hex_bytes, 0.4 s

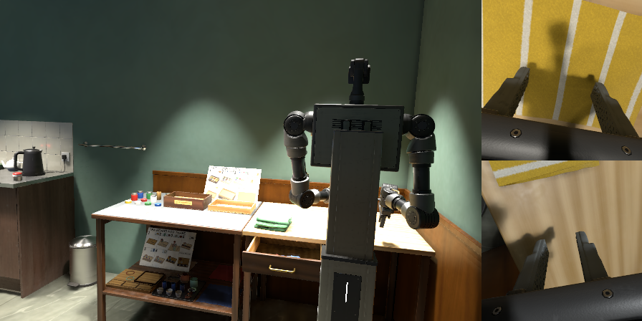R 780 517 1754, 4 92 38, 23 -38 90, 34. L 583 566 1849, 4 98 17, 96 0 -27, 73. Base. Camera 1423, 0 12 99, 100 -3 0

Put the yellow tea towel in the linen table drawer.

800800800800800800B1B83C8039318027B27A8553800800800
